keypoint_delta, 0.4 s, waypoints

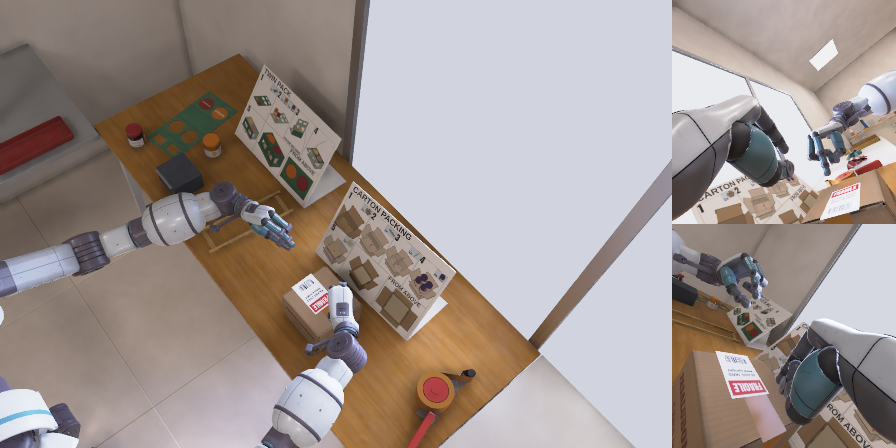R 78 1666 803, 0 85 53, 0 -53 85, 0, tips 30 55 100, 26 60 154, 8 54 93. L -67 1593 943, 74 43 -51, -36 90 24, 3, tips 22 -41 153, 24 -75 155, 9 -54 93. Base. Camera 1828, 4 84 54, 100 -5 0

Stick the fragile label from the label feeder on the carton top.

R440512547501501499501501499t500500500i500499500m500500500 L500500501498504500501496498t500500500i500500500m500500500 B500500500
